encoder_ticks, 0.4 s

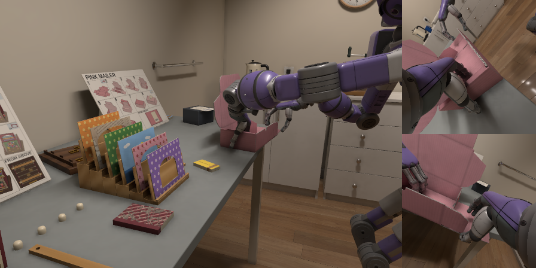R joints 31 32 -17 133 6 -72 50, 488 -170 839, 31 19 -93, 94 -20 27, 58, tips 15 10 124, 21 83 125, 4 83 125, -13 83 122. L joints 107 28 -90 65 113 -58 -81, 604 66 821, 23 1 -97, 22 97 6, 86, tips 15 4 125, 21 -97 125, 4 -97 126, -12 -97 122. Torso joints 379. Base. Camera 400 1109 1146, 31 -91 -27, -95 -32 0
2404,2413,1856,3556,2116,1231,2613,58,15,10,124,21,83,125,4,83,125,-13,83,122,3267,2364,1022,2785,3331,1391,1121,86,15,4,125,21,-97,125,4,-97,126,-12,-97,122,379,0,0,2048

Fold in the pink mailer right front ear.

2460,2378,1825,3507,2104,1223,2601,58,15,10,124,21,84,125,4,84,125,-13,83,122,3266,2352,1002,2779,3307,1396,1131,85,15,4,125,26,-96,126,4,-97,126,-12,-98,122,378,0,0,2048
